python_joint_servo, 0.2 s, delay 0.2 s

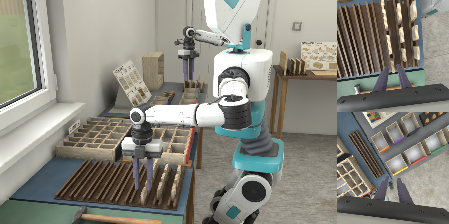R joints 120 72 -101 106 -76 104 62, 400 -379 239, 0 0 -100, -45 -89 0, 30. L joints 89 106 -98 114 -93 82 -70, 280 522 65, 0 0 -100, -98 -20 0, 30. Torso joints 331. Base. Camera -151 1438 666, 33 -89 -32, -94 -35 0
right.servo_j([2.087, 1.257, -1.767, 1.855, -1.331, 1.811, 1.081])
right.gripper.move(0.030)
left.servo_j([1.550, 1.852, -1.708, 1.992, -1.630, 1.424, -1.229])
left.gripper.move(0.030)
torso.move(0.331)
base.move(0.000, 0.000, 0.000)

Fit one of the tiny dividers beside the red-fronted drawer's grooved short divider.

left.servo_j([1.510, 1.835, -1.759, 1.977, -1.656, 1.336, -1.223])
